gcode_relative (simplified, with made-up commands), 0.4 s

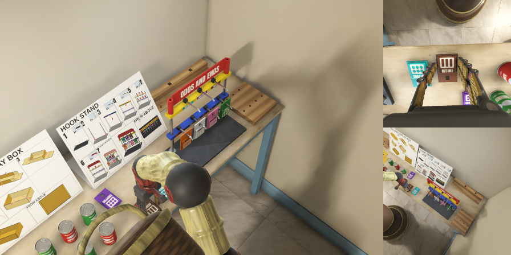R 518 -24 29, 1 -1 -100, -25 97 -1, 60. Base. Camera -220 281 1481, 53 -35 -78, -54 -84 1

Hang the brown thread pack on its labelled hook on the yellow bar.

G91 G1 X0.8 Y-0.4 Z2.2 A0.0 B0.0 C0.0 S47.6
